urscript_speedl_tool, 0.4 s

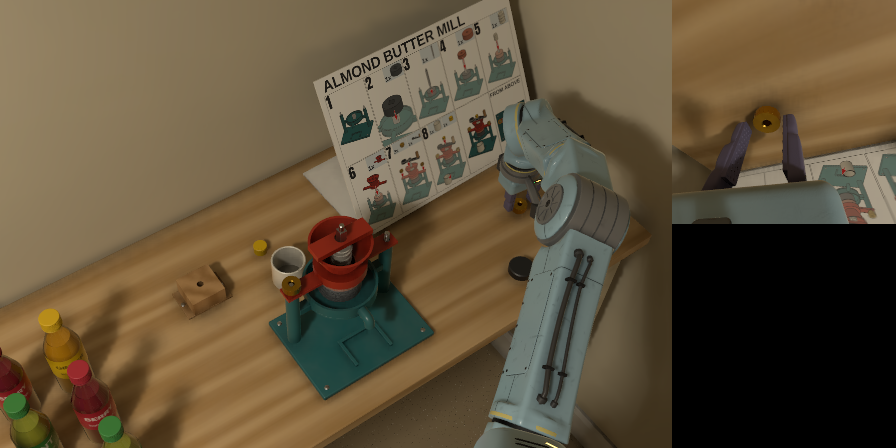R 322 1233 1019, 1 100 0, -89 1 -45, 37. Base. Camera 2062, 1 79 62, 100 -1 0

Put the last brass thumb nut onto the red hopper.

speedl(in_tool([0.000, -0.010, 0.015, 0.00, 0.00, 0.00]), a=5)
rq_move(140)
set_base([0.000, 0.000, 0.000])
